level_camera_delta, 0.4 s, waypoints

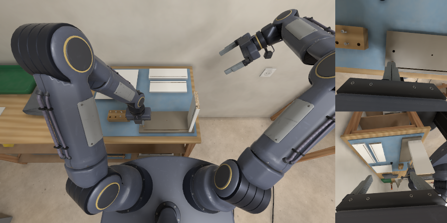R 252 434 503, -71 70 0, 1 0 -100, 108. L -136 679 323, -1 100 -1, 100 1 0, 0. Base. Head 0 60. Camera 745, 0 87 50, 100 0 0

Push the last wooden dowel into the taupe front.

R499499499500500500500 L364469557500500500521 B500500500
